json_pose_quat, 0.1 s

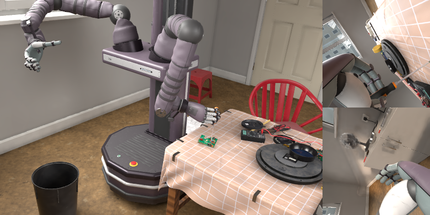R 676 -23 448, -6 99 16, 91 12 -41, 114, tips 15 -24 137, 21 109 141, 4 109 141, -13 110 136, -28 111 118. L 146 476 168, -92 33 -21, -36 -93 10, 12, tips 15 -28 139, 23 -55 141, 4 -55 140, -12 -53 136, -28 -53 121. Camera 1389 1103 810, -73 -55 -41, -63 78 7
{"right": {"position": [0.676, -0.023, 0.448], "rotation": [0.652, -0.534, -0.368, -0.393], "gripper": 0.114, "thumb": [0.015, -0.024, 0.137], "index": [0.021, 0.109, 0.141], "middle": [0.004, 0.109, 0.141], "ring": [-0.013, 0.110, 0.136], "little": [-0.028, 0.111, 0.118]}, "left": {"position": [0.146, 0.476, 0.168], "rotation": [0.076, -0.757, 0.176, 0.624], "gripper": 0.012, "thumb": [0.015, -0.028, 0.139], "index": [0.023, -0.055, 0.141], "middle": [0.004, -0.055, 0.140], "ring": [-0.012, -0.053, 0.136], "little": [-0.028, -0.053, 0.121]}}

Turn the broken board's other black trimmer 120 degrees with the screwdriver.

{"left": {"position": [0.147, 0.476, 0.168], "rotation": [0.012, -0.771, 0.099, 0.629], "gripper": 0.000, "thumb": [0.018, -0.062, 0.125], "index": [0.020, -0.035, 0.131], "middle": [0.004, -0.045, 0.135], "ring": [-0.012, -0.047, 0.134]}}
